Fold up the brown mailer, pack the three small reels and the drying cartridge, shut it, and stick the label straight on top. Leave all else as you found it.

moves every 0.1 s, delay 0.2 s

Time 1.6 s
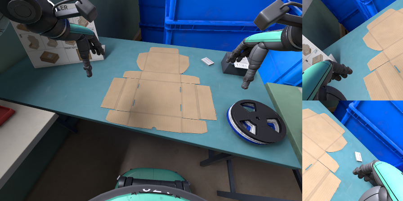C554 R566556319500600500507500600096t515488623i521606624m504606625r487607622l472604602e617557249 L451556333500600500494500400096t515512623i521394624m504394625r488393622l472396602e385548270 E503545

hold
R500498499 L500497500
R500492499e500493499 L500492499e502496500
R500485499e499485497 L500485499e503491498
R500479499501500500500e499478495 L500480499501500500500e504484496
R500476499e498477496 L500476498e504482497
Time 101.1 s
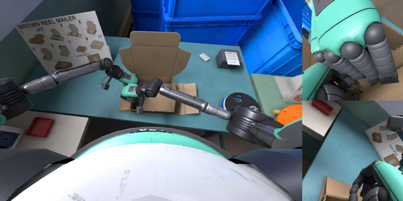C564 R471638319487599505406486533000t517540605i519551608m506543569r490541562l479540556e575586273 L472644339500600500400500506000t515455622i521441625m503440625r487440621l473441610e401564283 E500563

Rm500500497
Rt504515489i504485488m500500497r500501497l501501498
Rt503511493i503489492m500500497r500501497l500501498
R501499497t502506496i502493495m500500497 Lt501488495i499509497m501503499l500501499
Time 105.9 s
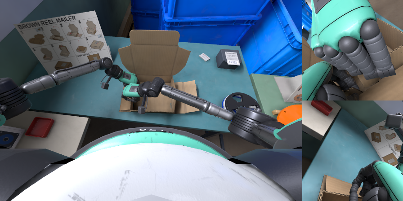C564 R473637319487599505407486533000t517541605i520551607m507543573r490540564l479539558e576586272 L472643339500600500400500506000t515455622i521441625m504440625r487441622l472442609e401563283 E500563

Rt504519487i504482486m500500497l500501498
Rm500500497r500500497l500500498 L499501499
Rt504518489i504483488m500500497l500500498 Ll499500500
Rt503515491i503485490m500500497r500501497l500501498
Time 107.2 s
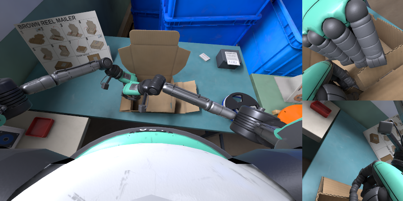C564 R474632319487599505407486533000t517542605i520551607m507544567r490542559l478541553e578585273 L472644339500600500400500506000t515453622i520441625m504441625r488441621l472442609e401563283 E500563

Rt502506496i501493495m500500497r499501497l500501498
Rt501501499i500498499m500500497
Rt501499499i500500499m500501498r500501498 L498504501
Rm500500501r500500501l501499501
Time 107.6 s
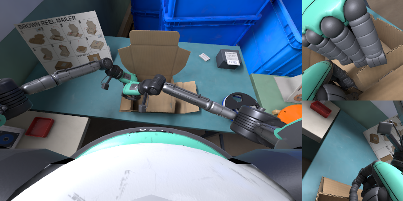C564 R474632319487599505407486533000t517542605i520551608m507544565r490542558l478541552e578585273 L472644339500600500400500506000t515453622i518441625m504441625r488442621l472443609e402564283 E500563

R494501501m500500503r500499503l501499502
R481502502t500501500l501499503
R477506502m500500503r500499502
R486512502r500500501
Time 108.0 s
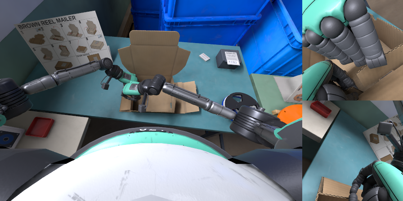C564 R474632319487599505407486533000t517540605i520552607m507545564r490542557l478541552e577585273 L472644339500600500400500506000t515453622i518441625m504441625r488442621l472443609e402564283 E500563

R497514501500499500500r500500501 Li501521491
R502511500
R503509500500500500500
R503510500 Li504523490r500503499l500501500
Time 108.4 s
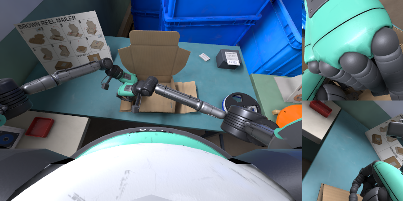C564 R467637319487599504406486532000t517540605i520552607m507544568r490542560l479541554e571587274 L472644339500600500400500506000t515453622i518441625m504441625r488442621l472443609e402564283 E500563

R502509500
Rt502507496i501492495l500499501
Rt504514491i503485489l500499500 Li501521491
Rt505519487i504481485m500500498r500500498l500500498
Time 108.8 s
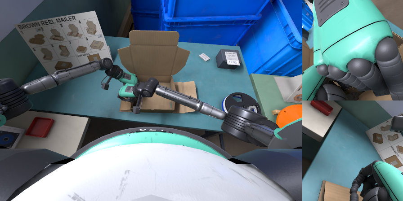C564 R467639320487599505406486532000t516541604i520552607m507544568r490542560l479541554e571587274 L472644340500600500400500506000t515453622i518441625m504441625r487442621l472443609e402564283 E500563

Rt505517488i503483487m500500497r500501497
R501498499t505513491i503487491l501501498 L498503499t502475486i500517493m499507497
R501483499t505508494i503491494m500500497r500501497l500501498 Lt501482491i500513495m499504498r500501499
R500476500t504504497i502496497m500500497l500501498 L498502499t500486494i500510497m499503499r500501500
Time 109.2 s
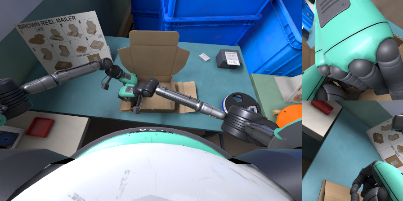C564 R468639320487599505406486532000t514542604i519551606m507544566r490542559l478540553e571587273 L472644340500600501400500506000t516453622i520441625m505441625r487442621l472443609e402564283 E500563

R500484500t503499500i501500500r500501498 Lt500489495i500508497m500502499
Rt503498501i501502501m500501498l500501499 L498501499t500491497m500501500r500501500l500501500
Rm500500502r500500501l501500501 Lt500493497i500507498
Rm500500504r500499503l501499502 L498500499t500494498
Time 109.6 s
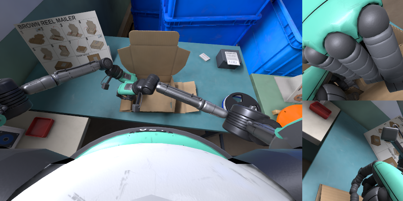C564 R468633319487599505406486532000t515541604i520551606m507544563r490543556l478541551e573586274 L472644340500600500400500506000t516453622i521440626m503441625r487441621l472443609e402564283 E500563

Rt500501499i500499499m500499505r500499504l501498503 Li499506498
Rt500503498i500496498m500500502r500499502l500499502 Lt499495498
Rt501504498m500500499r500500499l500501500
Rm500501497r500501498l500501499 Lt499495498
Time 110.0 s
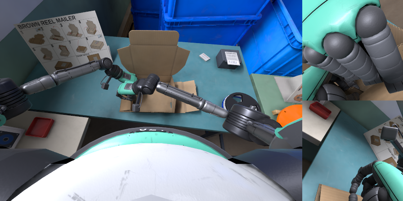C564 R468632319487599504406486532000t517540605i521553607m507544566r490542558l479541553e573586274 L472643339500600500400500505000t516454623i522440626m503440625r487441621l472443609e401563283 E500563

Rt500500501i500500501r500501498l500501498
Rm499500500r499500500l501500500 L499501500t500496498
R508500499t500499500m500499502r500499501l501499501
R525500498500499500500i500500499m500499503r500499502l501499502
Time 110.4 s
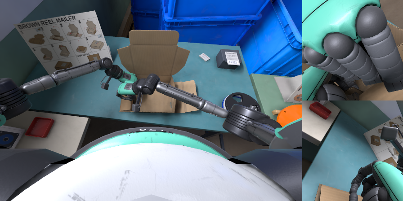C564 R468632319487599504406486532000t517540604i520551607m507545564r490543557l478541552e573586274 L472643339500600500400500505000t515455623i521441625m503440625r487441621l472443609e401563283 E500563

R530504498t501503498i501497497m500499503r500499502l500499502 Li500505499m501500500
R518511499t502512493i502490492m500500502
R505515500t503519488i503483487m500500499r500501500l500501500
R501514500t503516490i503486490m500500497r500501497l500501498 Lt499495499m500502499r500499500
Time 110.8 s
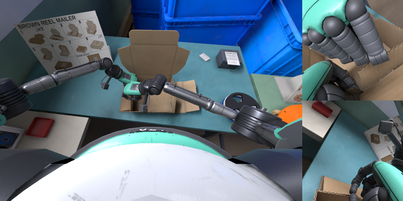C564 R476633319487599505406486532000t517539605i521552607m507544567r490541559l479540554e580585272 L472643339500600500400500505000t515455622i521441625m503441625r487441621l472443609e401563283 E500563

R501511500t502511493i503490493m500500497 Li500503499r500501500l499500500
R502510499t502506496i502494496m500500497l500501498
R502509499t501501499i501499499m500500497r500501498l500501498 Lt499494498i500504499r500501500
R502507499t500498501i500502501r500501498l500501498
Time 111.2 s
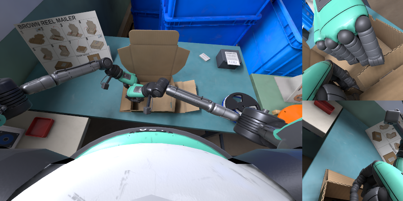C564 R478638319487599505406486532000t516541604i519551606m507544565r490542558l478541553e581585271 L472643339500600500400500505000t515455623i521441626m504441625r487441621l472443609e402563283 E500563

Rt500498501m500501500r500501500l501500500
Rm500501503r500499502l501499502
Rt501502499i501498500m500500504r500499503l501498503
R500494500t502511493i502491494m500499504r500499503 Lt500485494i499509497m500504499r501502499l501501500
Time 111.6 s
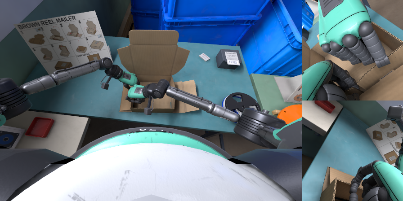C564 R478640319486599504406486532000t517540605i521552606m507544562r490543556l478542551e580585271 L472643339500600500400500505000t515455623i521441626m504441625r487441621l471443609e401563283 E500563

R500480500t503518487i503485488m500500501r500500501l500500501 Lt502473486i499516494m501508497r501504499l501502500
R500474501t502515490i503487490m500500497r500501497l500501498 L499502500t504466478i499521490m501510495r501505498
R500484500t502510494i503491494m500500497r500501497e504495506 Lm501510495l501503499
Rt501505497i502495497m500500497 L499503499t504466478m500511495
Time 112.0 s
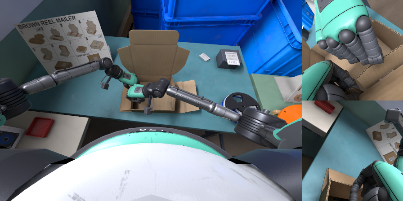C564 R478636319487599504406486532000t517541604i519551606m507544567r490542559l479540553e581585271 L472643339500600500400500505000t515454623i521441626m504441625r488442621l472443609e401563283 E500563

Rt501500499i502500499m500500497r499501498l500501498 Li490519492m500510496
Rt500497501i501503501m500501498r499501498 L499503500t505475484i494503499m501518492
Rm500501501r499500500l501500500 Lt502485491i496506498
Rm500500504r500499503l501499502 Lt506481488i499509496m503516494
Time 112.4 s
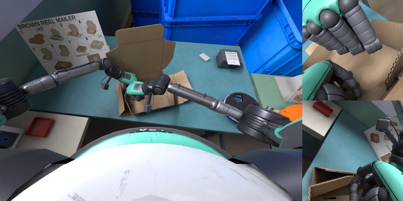C564 R478632319487599504406486532000t517541604i522551606m507544563r490543556l478542551e582583272 L472644339500600500400500506000t516442617i523455620m503438626r488446620l473445609e401564283 E500563

Rt501507496i501493496m500499505r500498504l501498504 Lt506481487
Rt503516490i503485490
Rt504520486i502482486m499500500r500501500l500500501 Li496506496
Rt503516491i500487492m500500497r500501497l500501498 Li495506497
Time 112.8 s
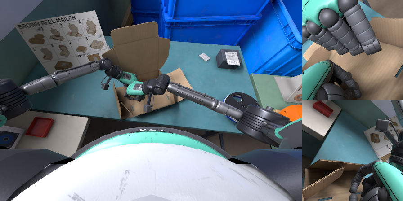C564 R478632319487599504406486532000t517539604i522552606m507544565r490542558l479541552e582583273 L472644340500600501400500505000t516441617i524455621m504438626r488446620l473446609e401564283 E500563

R497503500t503511494i502490494
R490508500500499500500t503506497i502495497m500500497r500501498l500501498 Li498508496
R488513500t502501499i501499499m500501497r500501498l500501498 Lt506481487i499509496
R493513501t501498501i500502501r500501498l500501498
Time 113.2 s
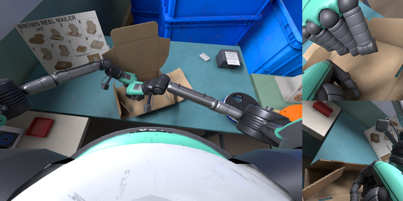C564 R478633319487599504406486532000t515541604i519550606m507544564r490542557l478541552e582584273 L472644340500600501400500505000t514441617i520454621m502437626r488446620l473446609e401564283 E500563

R499512500m500501501r500500501l501500500 Li497507496m501516493
R503511500m500500504r500499503l501499502 L500502499i496505497
R503508500t501502499i500498499m500499505r500498504l501498504
Rt502511493i502490493m500499504r500499503 Li496506497
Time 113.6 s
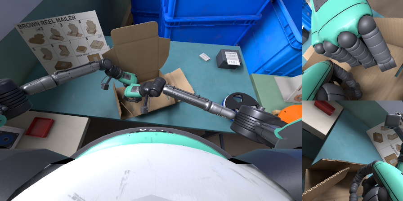C564 R475638319487599504406486531000t517540605i521552607m506545561r490543555l478542550e578585273 L472644340500600501400500505000t517441617i524456621m504438626r488446620l473446609e402564283 E500563

Rt504518487i504484487m500500501r500500501l500500501 Li497508495
Rm500501498r500501498l500501498 Li498509495
R500500500t503512492i504489492m500500497 Li499510495
Rt502507495i503493495m500500497r500501497
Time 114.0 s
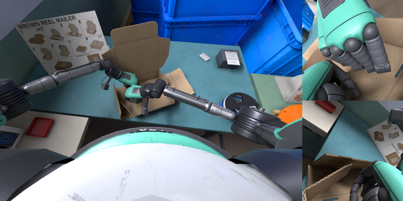C564 R475640319487599504406486531000t517541604i519551606m506544566r490542559l478540554e578585272 L472644339500600501400500506000t514440617i521454621m501438626r488446620l473446609e402564283 E500563

R500493500t501503498i502497498m500500497r500501498l500501498 Lt506486491i500506497m504514494
R500479501t500498500i501502501r500501498 Lt504493496i499501499m503512495r500499501
R501474501t500497501i501503501m500501499l500501499 L499500499t503497499i499499501m503511496r500498501
R500484500t500497501m500500502r500499501l501499502 Lt503500500i499498501m503510496l500499500
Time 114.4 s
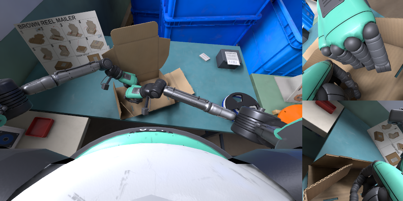C564 R475639319487599504406486531000t517541604i519551606m507544563r490543556l478541551e579585272 L472644339500600501400500505000t514440617i522455621m501437626r488446619l473446609e402564283 E500563

Rt500499500i500501500m500499504r500498503l501499503 L499500500t503502502i499497502m503509497
Rt501504498i501495498m500499504r500499503 Lt502503502
R500500500t501507497i501493497m500500501r500500501l500500501 Lt502504502i500496502r499499501
Rt501506499i500494498m500501499r500501499l500500499 L499500500t502505503m502509497l500499500
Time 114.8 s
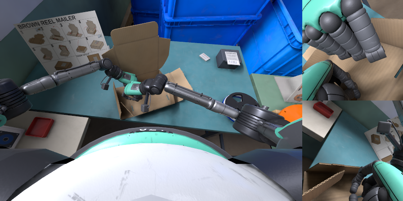C564 R475632319487599504406486531000t517538604i520554607m506545564r490542557l478541552e580584273 L472644339500600500400500505000t514441617i521454621m502437627r488445620l473445609e401564283 E500563

Rt501503500i499498499m500500497r500501498l500501498 Lt502506503i500495502
Rt500500501i498501501m500500498 Lm502508497r500501500
Rm500500501r500499501l501500501 Ll500499501
Rt500499500m500500503r500499502l501499502
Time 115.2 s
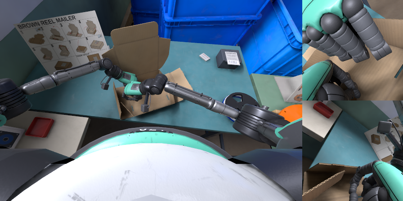C564 R475632319487599504406486531000t517541604i521551606m506545564r490543557l478541552e580584273 L472644339500600500400500505000t513442618i521453622m502437627r487443621l473444609e401564283 E500563

Rm500500504r500499503l501499503 Lt502506503
R500504500l500499502 Ll500501500
R501511501t501507496i501493495m500499502r500499502l500499502
R502515501t503515491i503486490r500500501l500500501 Lt502507503
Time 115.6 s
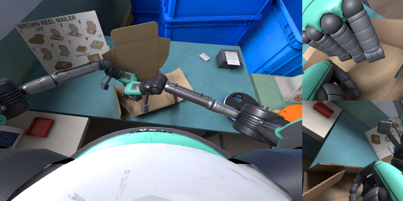C564 R475632319487599504406486531000t517540605i520552607m506544566r490542558l479541553e580584273 L472644339500600500400500505000t513442618i521453622m502437627r487445621l473443610e401564283 E500563

R503513500t503518488i503484487m500500497r499501498l500501498
R502510500t503513492i502489492m500500497r499501497 Ll500501500
R502509500t503508495i502493495m500500497
R502507500t503503498i502497498m500500497r500501498l500501498
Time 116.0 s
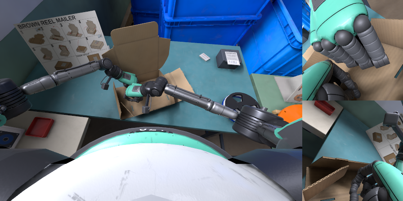C564 R476637319487599504406486531000t516541604i521550606m507544568r490541560l478540555e580585272 L472644339500600500400500505000t513442618i521453622m502437627r487445621l473444609e401564283 E500563

Rt502498501i501502501r500501498l500501498
Rm500501498 Ll500501500
Rm500501502r500499501l501499501
Rt500502499i500498499m500500504r500499503l501498503
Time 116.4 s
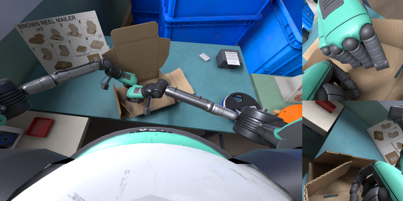C564 R477640319487599504406486531000t516541604i520551606m507544563r490543557l478542552e580585272 L472644339500600500400500505000t513442618i521453622m502437627r487445621l473445609e401564283 E500563

R502493501t500502499i500498498r500500503l500500502
R506480502t499493502i499507501m500499505r500500503l500500503
R514474508500498500500t498480502i497521502m500500506r500500504l500499503
R525482518500493500500t498476502i497525502m500500506r500500504l500499503
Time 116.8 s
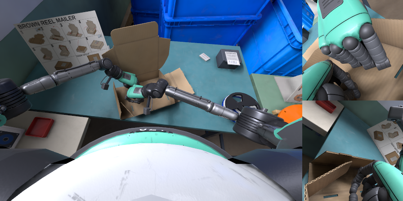C564 R477639319487599504406486531000t517540604i521552607m507544566r490542558l478541553e580585272 L472644339500600500400500505000t513442618i521453622m502437627r487445621l473446609e401564283 E500563

R533492527500488500500t499483500i497519500m500500505r500497504l500499502
R538497532500486500500r500498504l500500502
R540499534500485500500t501498500i499502499
R540499535500484500500l501500502
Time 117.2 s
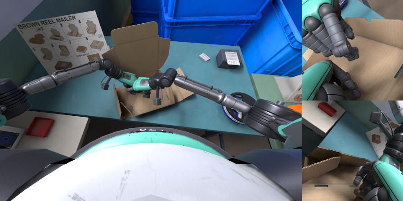C564 R487631326487599504403486522027t515518607i517576609m507544573r490542563l478540556e587578276 L472644339500600500400500505000t513442618i521453622m502437627r487445621l473446609e401564283 E500563

R540499535500484500500
R539499534500484500500i500499500
R539500534500484499500t500501500l500499501
R539499535500484499500
